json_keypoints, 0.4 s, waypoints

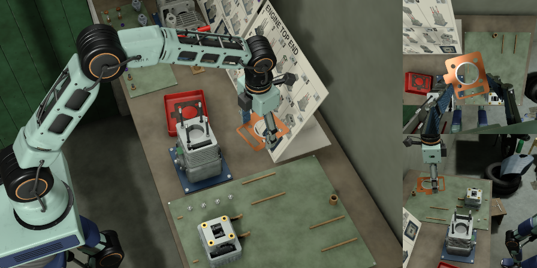R 606 7 264, 1 0 -100, 28 -96 0, 91. Base. Camera 258 -830 1469, 14 58 -80, 95 -31 -7
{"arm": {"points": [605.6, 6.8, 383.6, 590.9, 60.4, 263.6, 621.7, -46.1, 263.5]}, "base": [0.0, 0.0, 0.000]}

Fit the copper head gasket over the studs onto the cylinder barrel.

{"arm": {"points": [530.2, 67.1, 397.7, 487.6, 93.4, 277.4, 573.9, 40.5, 277.9]}}
